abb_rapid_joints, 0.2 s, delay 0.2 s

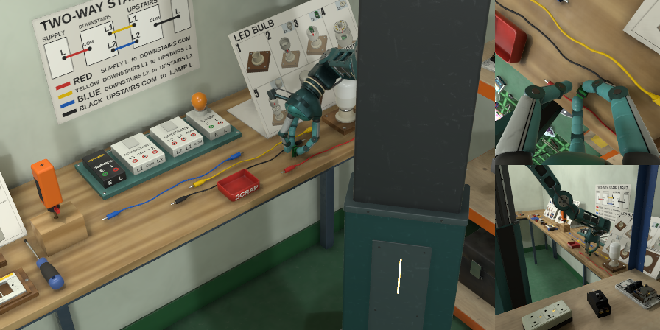R joints -35 26 39 56 -91 59, 292 319 34, -27 21 -94, 75 -56 -34, 20, tips 0 -19 153, 16 9 153, -16 9 152. Torso joints 829. Base. Camera -1312 -44 1240, 76 23 -61, 25 -97 -6
MoveAbsJ [-35.2,25.7,38.5,55.6,-91.1,58.8], vmax, fine, tool0;
g_MoveTo 20.4;
Set_thumb [0.0,-18.6,152.5];
Set_index [16.1,9.3,152.5];
Set_middle [-15.9,9.2,152.0];
Set_torso [829.5];
Set_base [0.0,0.0,0.0];

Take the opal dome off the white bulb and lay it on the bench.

MoveAbsJ [-35.2,23.5,45.7,55.8,-93.8,62.9], vmax, fine, tool0;
g_MoveTo 33.7;
Set_thumb [0.0,-27.5,152.5];
Set_index [23.8,13.7,152.2];
Set_middle [-23.7,13.7,152.0];
